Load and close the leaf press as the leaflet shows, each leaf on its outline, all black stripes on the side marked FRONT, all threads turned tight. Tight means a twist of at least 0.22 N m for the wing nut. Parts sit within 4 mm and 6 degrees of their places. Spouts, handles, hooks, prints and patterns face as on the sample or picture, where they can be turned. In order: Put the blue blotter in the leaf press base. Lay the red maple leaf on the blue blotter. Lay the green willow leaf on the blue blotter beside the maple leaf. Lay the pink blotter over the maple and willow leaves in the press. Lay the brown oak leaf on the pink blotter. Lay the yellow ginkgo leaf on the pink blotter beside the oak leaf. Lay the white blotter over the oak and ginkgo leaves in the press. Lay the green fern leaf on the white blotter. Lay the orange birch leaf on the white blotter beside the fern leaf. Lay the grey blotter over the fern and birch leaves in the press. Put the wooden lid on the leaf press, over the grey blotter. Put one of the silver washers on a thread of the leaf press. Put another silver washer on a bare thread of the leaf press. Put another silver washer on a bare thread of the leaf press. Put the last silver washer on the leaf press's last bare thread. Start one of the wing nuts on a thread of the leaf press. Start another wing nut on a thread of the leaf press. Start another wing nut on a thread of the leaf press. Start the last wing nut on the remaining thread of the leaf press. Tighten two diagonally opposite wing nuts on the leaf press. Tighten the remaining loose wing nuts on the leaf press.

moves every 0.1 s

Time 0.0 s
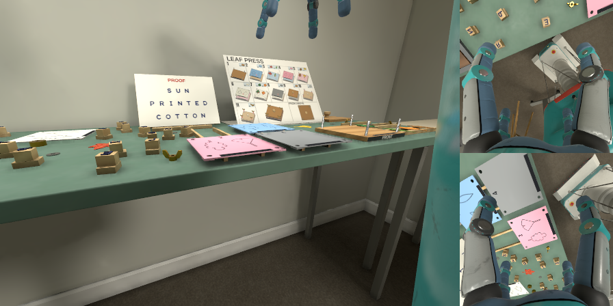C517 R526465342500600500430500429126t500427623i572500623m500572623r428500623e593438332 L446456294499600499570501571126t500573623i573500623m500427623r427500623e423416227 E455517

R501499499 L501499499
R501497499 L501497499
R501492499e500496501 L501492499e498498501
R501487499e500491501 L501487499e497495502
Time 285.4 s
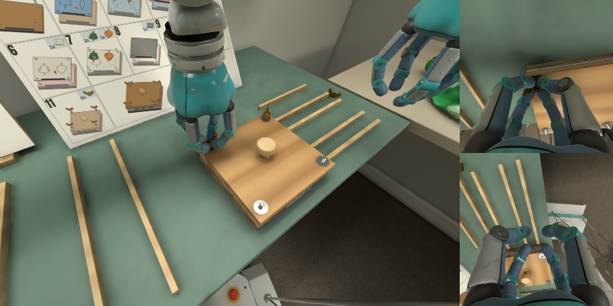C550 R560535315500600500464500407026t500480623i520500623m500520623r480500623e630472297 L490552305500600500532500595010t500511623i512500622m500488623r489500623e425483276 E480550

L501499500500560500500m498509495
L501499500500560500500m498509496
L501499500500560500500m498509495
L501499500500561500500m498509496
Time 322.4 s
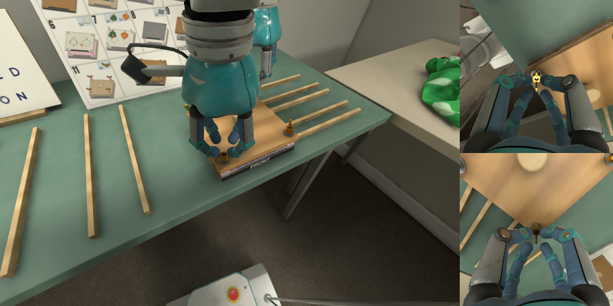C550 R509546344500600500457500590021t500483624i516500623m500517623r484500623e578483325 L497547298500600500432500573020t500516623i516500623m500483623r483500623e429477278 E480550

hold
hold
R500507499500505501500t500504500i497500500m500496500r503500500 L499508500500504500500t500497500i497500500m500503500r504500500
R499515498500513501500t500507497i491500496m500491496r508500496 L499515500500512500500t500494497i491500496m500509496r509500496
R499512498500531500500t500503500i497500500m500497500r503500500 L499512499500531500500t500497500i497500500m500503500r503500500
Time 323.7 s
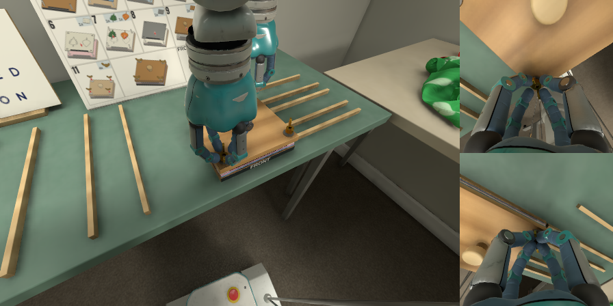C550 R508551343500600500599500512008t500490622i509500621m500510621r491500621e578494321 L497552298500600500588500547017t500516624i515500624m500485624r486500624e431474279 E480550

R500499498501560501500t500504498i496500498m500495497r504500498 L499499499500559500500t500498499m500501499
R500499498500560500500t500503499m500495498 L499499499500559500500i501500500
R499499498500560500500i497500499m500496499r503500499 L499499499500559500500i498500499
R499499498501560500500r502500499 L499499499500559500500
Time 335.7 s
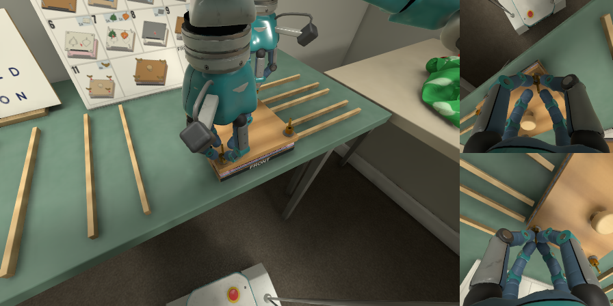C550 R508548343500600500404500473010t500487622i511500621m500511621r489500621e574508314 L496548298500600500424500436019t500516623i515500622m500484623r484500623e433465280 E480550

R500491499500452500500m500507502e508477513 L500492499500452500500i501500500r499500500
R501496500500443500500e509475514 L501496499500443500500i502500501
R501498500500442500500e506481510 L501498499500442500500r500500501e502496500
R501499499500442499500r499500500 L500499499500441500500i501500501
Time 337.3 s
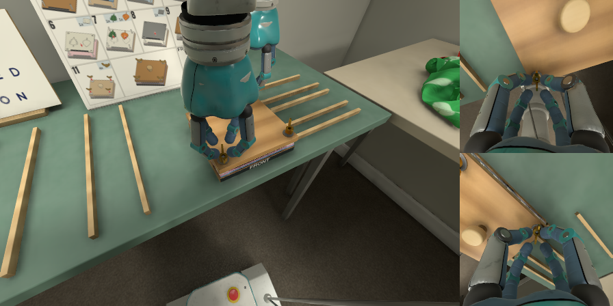C550 R508547343500600500583500556020t500483623i516500623m500517623r483500623e579485324 L496547298500600500553500585020t500517623i517500623m500483623r483500623e433462280 E480550

R500498499500442500500 L501498499500442500500
R501499499500441500500 L501499499500441500500
R501498499500441500500 L500499499500441500500
R500498499500441500500 L500499499500441500500e502495500
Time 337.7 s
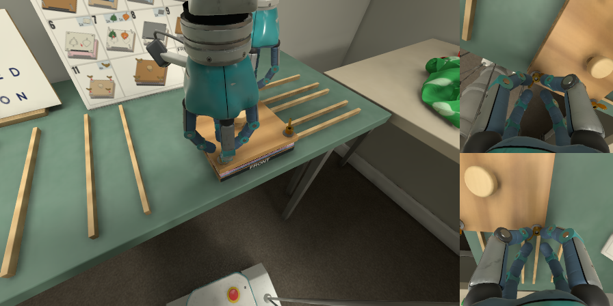C550 R508547343500600500511500599020t500483623i516500623m500517623r483500623e579482325 L496547298500600500469500595020t500517623i517500623m500483623r483500623e433462280 E480550

R500499499500445500500 L500499499500445500500
R500499500500466500500 L500499499500466500500
R500498499500487500500 L500498500500488500500
L500498500500498500500
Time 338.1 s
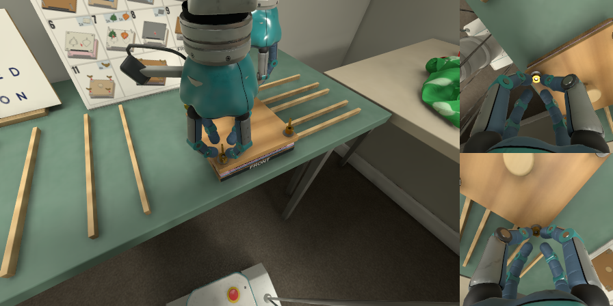C550 R508547343500600500469500595020t500483623i516500623m500517623r483500623e578480326 L496547298500600500433500574020t500517623i517500623m500483623r483500623e434461280 E480550

hold
R501500500500501500500t500503500i497500500m500497500r504500500 L501500499500501500500t500497500i496500500m500503500r504500500
R501508499500505500500t500506497i491500496m500492496r509500496 L500508499500505500500t500494497i491500496m500510495r510500495
R500516499500512500500t500503500i497500500m500497500r503500500 L500516499500512500500t500497500i497500500m500503500r503500500
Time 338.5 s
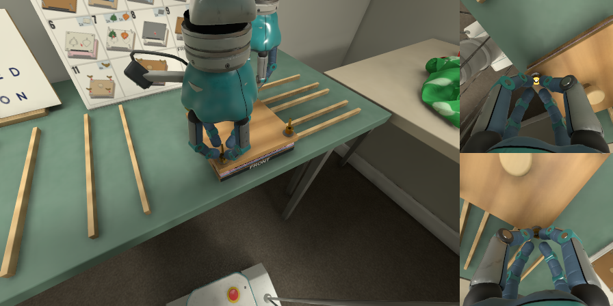C550 R508549343500600500474500597012t500487622i512500622m500513622r488500622e578481326 L496550298500600500437500578012t500513622i512500622m500488622r488500622e434462280 E480550

R500512499500530500500t500507497i490500495m500491496r509500495 L500512499500530500500t500493497i490500495m500511495r511500495
R500503499500548500500t500512494i483500490m500483491r517500490 L499504499500548500500t500488493i483500489m500517489r517500489
R500499498500556500500t500515490i478500485m500479486r522500485 L499500498500556500500t500486491i480500486m500521486r520500486
R500499498500558500500t500495503i505500503m500505503r496500503 L499499499501558500500t500490494i485500490m500516490r515500490
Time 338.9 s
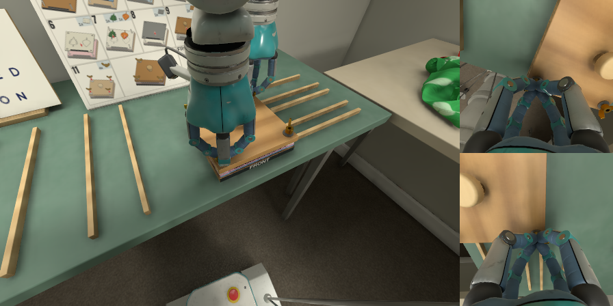C550 R508552343500600500542500591003t500493620i509500621m500509621r491500620e578484325 L496552298500600500501500600002t500507619i508500620m500492620r491500621e434464280 E480550

R500499498501559500500t500492504i506500503r495500503e501512496 L500499499501558500500t500497499i491500495m500510495r510500494
R500499498501559500500t500491505i507500504m500506504r494500504 L500499499500559500500t500496498i490500494m500511494r511500493
R500499499500559500500m500506503r495500503 L500499499500559500500
R500499500500559501500t500499500i503500502m500501501 L500500499501559500500t500498499i493500496m500508495r508500495
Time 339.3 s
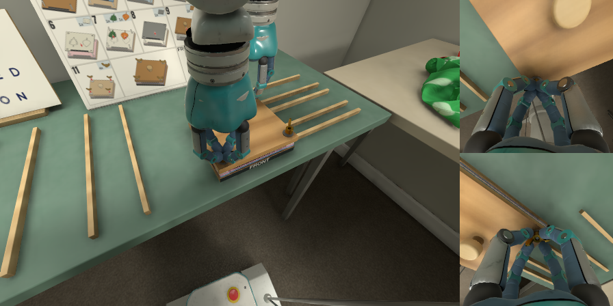C550 R508552343500600499597500525017t500485624i515500624m500515624r485500624e578489323 L496552298500600500578500563002t500507619i508500620m500492620r491500621e434465280 E480550

R500499499501559500500t500502499m500499499 L500500499501559500500
R500499499501558500500i501500500 L500500499500558500500t500499499i494500497m500507496r507500496
R500499500501558500500i499500499 L500500499500558500500m500506497
R500499499500559500500r501500500 L500499499500559500500t500500499i495500498r506500497
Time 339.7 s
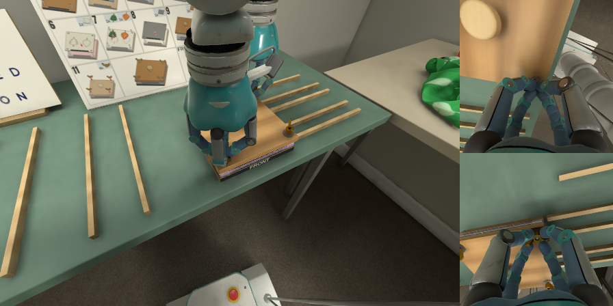C550 R508552343500600500582500443013t500487623i516500624m500513623r484500625e578493322 L496552298500600500598500481003t500508619i508500620m500492620r491500621e434465280 E480550

R500499499500559500500i498500499r501500499 L500499499500559500500
R500499499501559500500r502500499 L500500499501559500500t500500501i496500498m500505498r505500498
R500498499501559500500i497500499r502500498 L500500499501559500500t500498500i494500497m500507496r506500497
R500498498501559501500e498516492 L500500499500559500500t500497499i492500495m500509495r508500495
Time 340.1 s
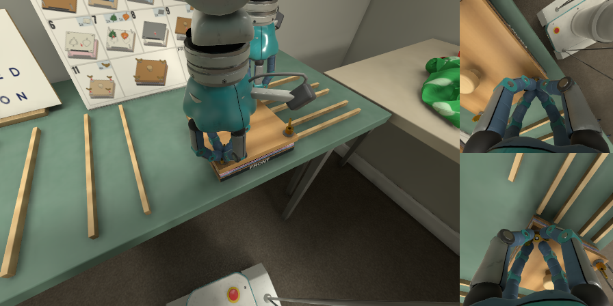C550 R508552343500600500508500400013t500487623i515500624m500513623r485500624e578497320 L496552298500600500549500413003t500508620i508500620m500492621r493500620e434466280 E480550

R500499499500559501500i496500498r502500499 L500500499500559500500t500498499i493500496m500508496r507500496
R500499499500558500500 L500500499500559500500t500499500i495500497m500506497r505500497
R500498498500558500500i496500498 L500500499501559500500t500501500i497500498m500504498r503500498
R499498498501558500500 L500500499501558500500i498500499m500503499r502500499
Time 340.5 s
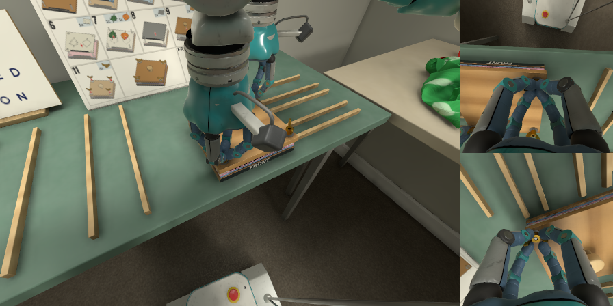C550 R509552343500600500429500429013t500487623i514500623m500513623r486500623e576504316 L496552298500600500465500406003t500508620i508500620m500492621r493500620e434466280 E480550

R499498499501559500500 L500500499500559500500t500502501i499500499m500502499r501500499
R499497499501554500500t500497500i501500499m500504500r497500500 L500498499500554500500t500502501
R499491499500531501500 L500492499500531500500t500504502i501500500m500499500r498500500
R499485500500503501500t500497500i502500499r497500499 L500486499500502500500t500506502i505500502m500495501r494500502
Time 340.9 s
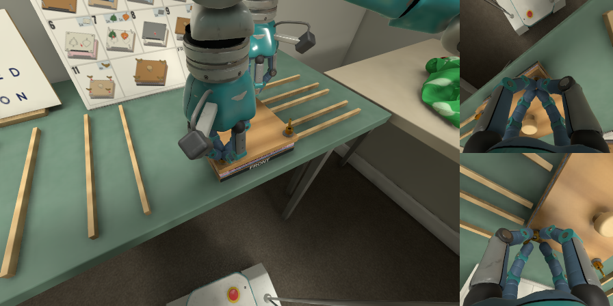C550 R508550343500600500402499480018t500484623i516500623m500516623r484500623e574509314 L496551298500600500419500442006t500510621i509500620m500491621r492500620e433466280 E480550

R500486500500473500500i501500499 L500486499500473500500t500507503i508500503m500493502r491500503
R501491499500452499500r499500500 L500492499500452500500m500493502e500491500
R501496499500443499500i501500501e505487508 L501496499500443500500
R501498500500442500500i501500501 L501498499500442500500
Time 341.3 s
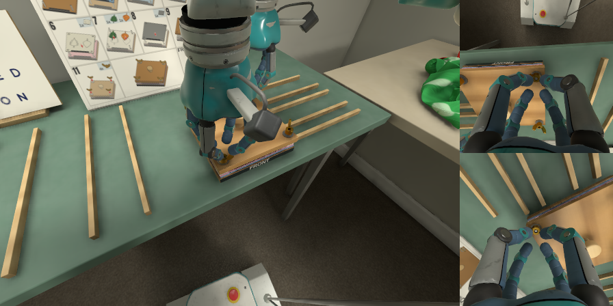C550 R508547343500600500429500429020t500483623i516500622m500517623r483500623e576503317 L496548298500600500465500406018t500516623i515500623m500485622r484500623e433462280 E480550

R500499499499442500500 L500499499500442500500t500501500
R500497500500441500500r501500500 L500498500500441500500
R501499499500441500500 L500499499500441500500
R501499499499442500500 L500499499499441500500
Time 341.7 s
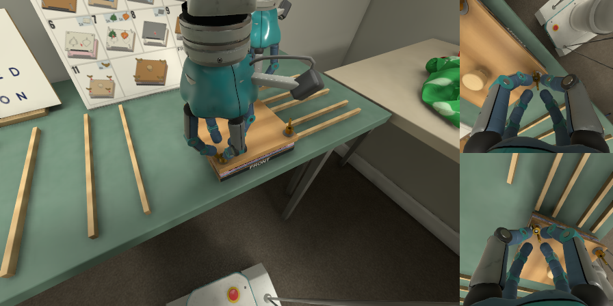C550 R508547343500600500520500402020t500483623i517500623m500517623r483500623e578497320 L496548298500600500558500419020t500517623i516500623m500484623r484500623e433462280 E480550

R500499499500442499500 L501499499499442500500
R500499499500441500500 L500499499500442500500e502496500
R500498499499441500500 L500498499500441500500
R501498500500442500500e501492503 L501498499500441500500
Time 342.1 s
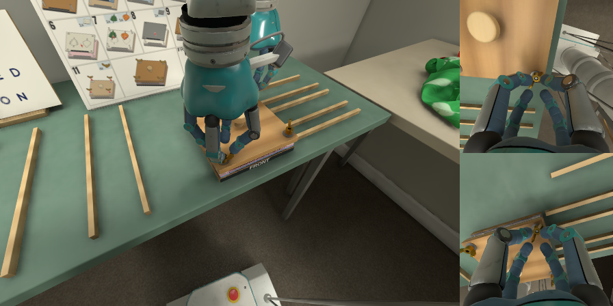C550 R508547343500600500587500452020t500483623i517500623m500517623r483500623e578491322 L496548298500600500600500492020t500517623i516500623m500484623r483500623e434461280 E480550

R500499500500441500500 L501499500500441500500
R500499499500441500500 L500499500500441500500
R501498499500441500500 L500498499500441500500
R501498499500442499500 L500498499500442500500
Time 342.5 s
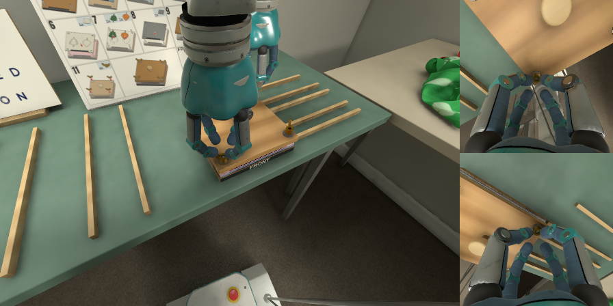C550 R508547343500600500597500526020t500483623i517500623m500517623r483500623e579487324 L496548298500600500577500563020t500517623i516500623m500484623r483500623e434460280 E480550

R500498500500441500500 L500499499500441500500e503495500
R500499499499441500500 L500499499500441500500
R501499499499442500500 L501499499500442500500
R501498499500441499500 L501498499499441500500
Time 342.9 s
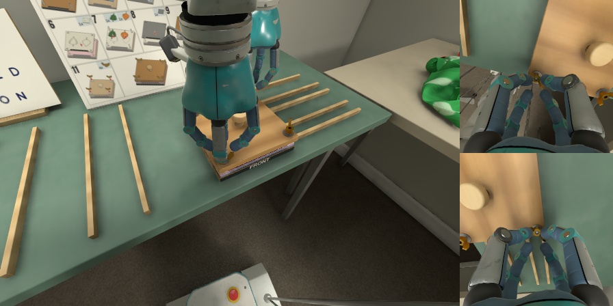C550 R509547343500600500533500595020t500483623i517500623m500517623r483500623e579483325 L496548298500600500491500600020t500517623i516500623m500484623r483500623e435458280 E480550

R500498499500441500500 L500499499499441500500
R500499499500445500500 L500499499500445500500
R500499499500466500500 L500499499500466500500
R500498499500487500500 L500498500500487500500
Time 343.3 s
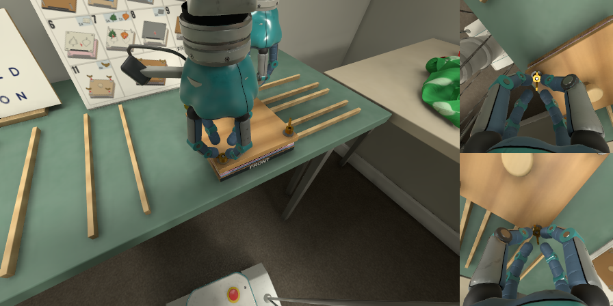C550 R508547343500600500472500596020t500483623i517500623m500517623r483500623e578481326 L496548298500600500435500576020t500517623i516500623m500484623r483500623e436457280 E480550

L500498500
hold
R500500500500501500500t500503500i497500500m500496500r503500500 L501500499500501500500t500496500i497500500m500503500r503500500
R500508499500506500500t500507497i491500496m500491496r509500496 L500508499500507500500t500493497i491500496m500509496r509500496
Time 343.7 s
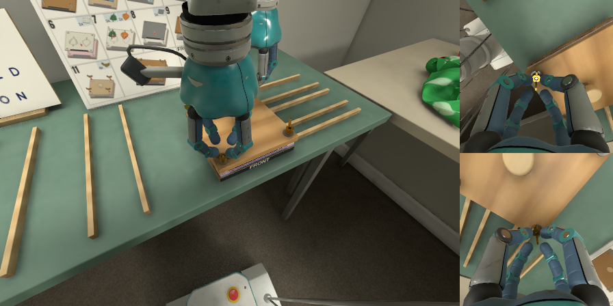C550 R508547343500600500471500596018t500485623i516500623m500516623r484500623e578481326 L496548298500600500434500575017t500515623i515500623m500485623r484500623e436457280 E480550

R500515499500514500500t500503500i497500500m500497500r503500500 L499516499500516500500t500497500i497500500m500502500r502500500
R501511500500531500500t500507496i490500495m500491495r510500495 L500512499500533500500t500493497i489500495m500510495r511500495
R500504500500548500500t500512494i484500491m500484491r516500491e500513496 L500504499501549500500t500487492i481500488m500519488r519500488
R500501499501557500500t500510494i486500492m500487492r514500492 L500499499501556500500t500483489i475500482m500524483r524500483
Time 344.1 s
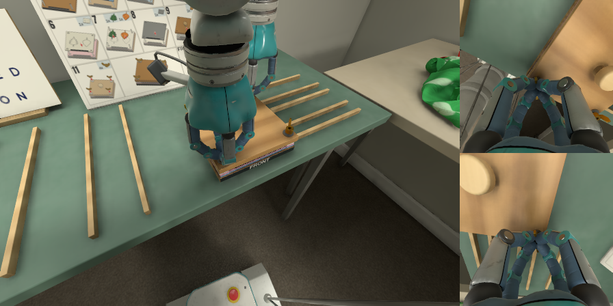C550 R508552343500600500524500597006t500490621i507500620m500510620r491500621e578485325 L496552298500600500484500599000t500506619i509500621m500496617r491500620e436461280 E480550

R500500499501559500500t500509495m500488493 L500499499500558500500t500505503i505500503m500493504r496500503
R500500499500558500500t500507496i492500495m500489494r511500494 L500499499500558500500i506500503r495500503
R500500499500558501500t500506497i493500496m500490495r510500495 L500499499501558500500i505500503r494500504
R500500498501558501500t500505497m500491495r509500495 L500500499501558500500t500504502m500494504r495500503
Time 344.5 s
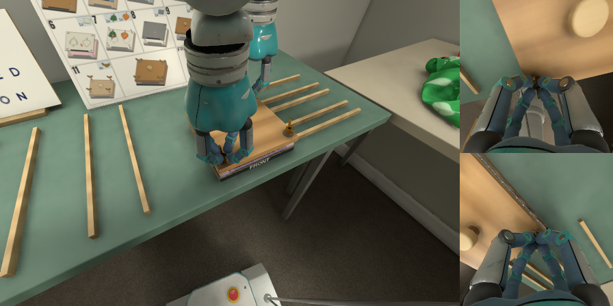C550 R508552343500600500590500544006t500491621i507500620m500510621r491500621e578489323 L496552298500600500564500577011t500512623i513500623m500488622r486500623e436462280 E480550

R500500498501558500500i494500496 L499499499500558500500r497500502
R500500498500558500500t500504498i495500497m500493496r507500496 L499499499500559500500m500499501e500499500
R500500498500559501500m500494497 L500499499501559500500
R500500498500559501500t500503499i496500498r506500497 L500499499501558500500
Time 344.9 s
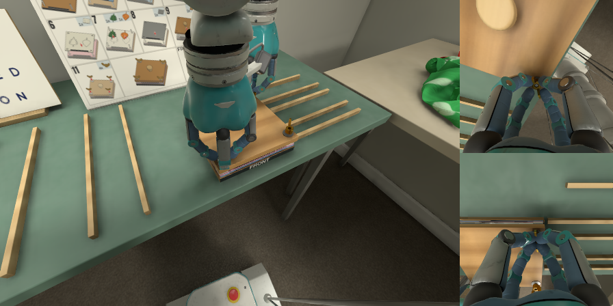C550 R508552343500600500592500460005t500491621i508500620m500509620r491500621e578493322 L496552298500600500600500501013t500513623i514500624m500487624r485500625e435462280 E480550

R500500498500559500500 L500499499500558500500r500500499
R499500498500558500500t500502498i497500498m500495497r505500497 L500499499500558501500r501500499
R499500498500558500500t500502499i498500499m500496498r504500498e497516493 L500499499501558500500
R499500498500559500500t500501499m500497498r503500498 L500499499500559500500r502500499
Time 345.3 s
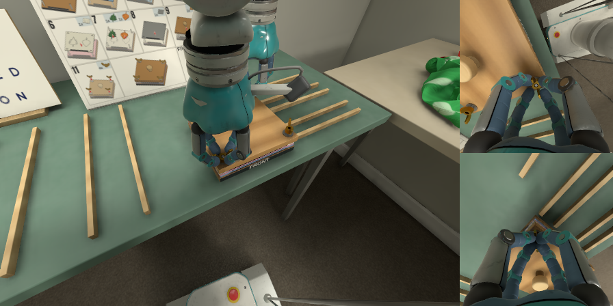C550 R509551343500600500529500404006t500490621i507500620m500509620r491500621e577498319 L496552298500600500566500425013t500513623i515500624m500487623r485500624e435463280 E480550

R499500498501558500500t500502499i497500499m500496498r505500498 L500499499500559500500i498500499
R499500498501558501500t500504498i497500498m500494497r506500497 L500499499500559500500
R500499499500493500500i496500498m500493497 L500499499500493500500r503500499
Rr507500496 Li497500499
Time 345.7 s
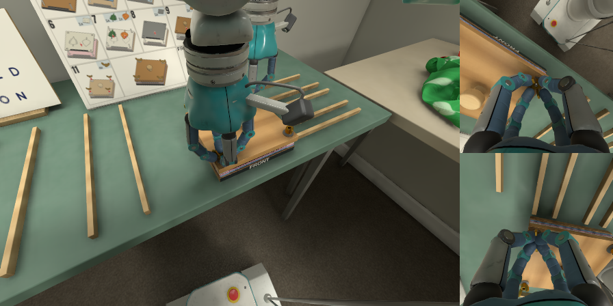C550 R509551343500600500490500401006t500490621i506500619m500509620r491500621e577501318 L496552298500600500530500405013t500513623i515500624m500487623r485500624e434464280 E480550

Rt500505498 Li497500499r503500499
R501499500 Li499500500r501500500
L500498500500500500500
Rt500500499i499500500m500497499r504500498 L500498500500501500500t500503500i502500500m500497500r496500500
Rt500498501i501500501m500499500r502500499 L500500500500510500500i503500500
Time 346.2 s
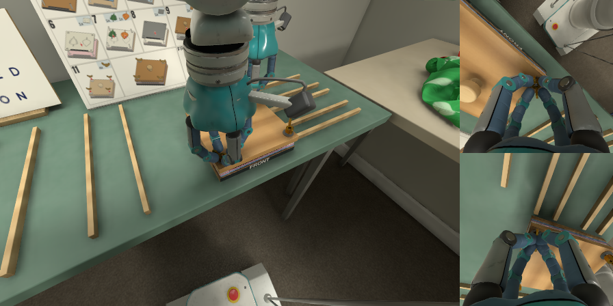C550 R509551343500600500503500400002t500493620i506500619m500508620r491500620e577500319 L496552298500600500544500410013t500513623i514500624m500487623r487500623e435464280 E480550

Rt500497501i503500502m500501500r501500500 L501501499501519500500t500498500i498500500m500502500r502500500
Rm500501500r500500501 L501501499501516500500t500495498i493500497m500507497r507500497
Rt500498501i504500502 L500500499500508500500t500491496i487500494m500513494r513500494
Rt500500501i503500502m500499500r501500500 L500499499500503500500t500489494i482500490m500517491r518500490
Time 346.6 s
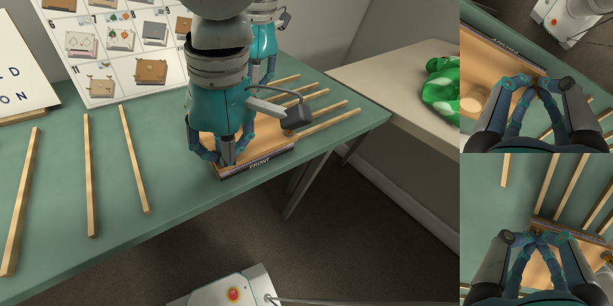C550 R509551343500600500503500400007t500490621i506500619m500510621r491500621e577500319 L496553298500600500525500403009t500511622i514500623m500489622r487500623e435464280 E480550

Rt500497502i508500505m500503503r495500502 L500499499500503500500t500493497i486500493m500510495r514500493
Ri510500505m500503502 L500499499500510500500t500498499i491500495m500504498r509500496
Ri511500506r494500503 L500499499500511500500i490500495m500505497r510500495
Ri512500506r496500502 Lt500499500i488500494m500507497r512500494
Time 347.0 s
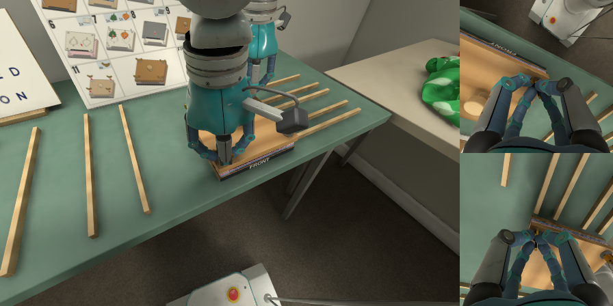C550 R508551343500600500503500400011t500488623i507500620m500512623r487500623e577500319 L496553298500600500516500401002t500507620i514500623m500492621r487500623e434464280 E480550

Ri513500506r499500500 Lt500498499i486500493m500508496r513500493
R501499500i514500506r501500499 L500499500500500500500t500497498i485500492m500509495r515500492
R501499500i515500505 Lt500496498i483500491m500510494r516500491
Ri513500504 Lt500495497i482500490m500511493r517500490
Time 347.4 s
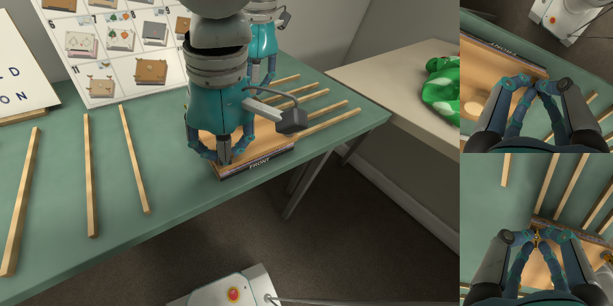C550 R508551343500600500503500400012t500487623i517500625m500513623r486500623e577500319 L496553298500600500515500401002t500507620i514500623m500492621r487500623e434464280 E480550

Ri499500499
Ri493500497
hold
R500499499500503501500
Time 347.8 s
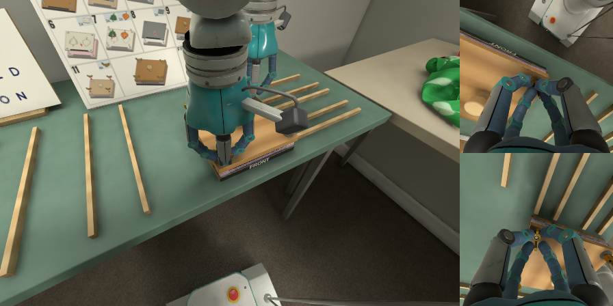C550 R508551343500600500503500400012t500487623i516500624m500513623r486500623e577500319 L496553298500600500515500401001t500507620i513500623m500492621r487500623e434464280 E480550

R500500499500510501500
R500500499500525500500
R500499499500539500500i499500500
R500499500501546500500
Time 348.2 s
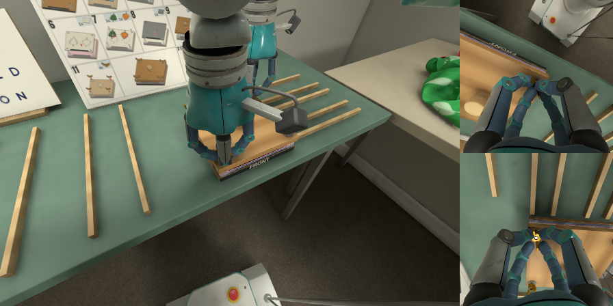C550 R508552343500600500469500405013t500487623i514500623m500513623r486500623e577502317 L496553298500600500515500401001t500507620i513500623m500492621r487500623e434464280 E480550

R500499500501547500500
R500499499500547500500m500499500
R500499499500484500500 L500499499500500500500
Rm500498500
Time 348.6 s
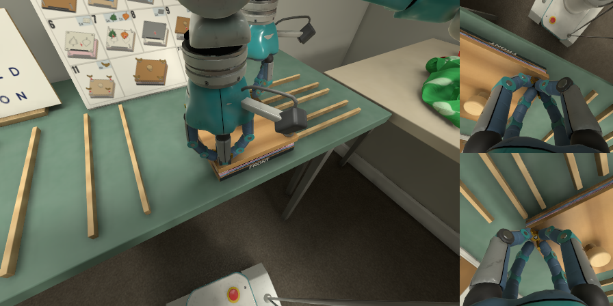C550 R508552343500600500438500421015t500486624i513500623m500514623r486500623e576505316 L496553298500600500516500401002t500507620i513500623m500492621r487500623e434464280 E480550

Rt500502499
hold
R501498500500501500500t500500499m500500499
R501499500500506500500t500496500i503500500m500504500r497500500
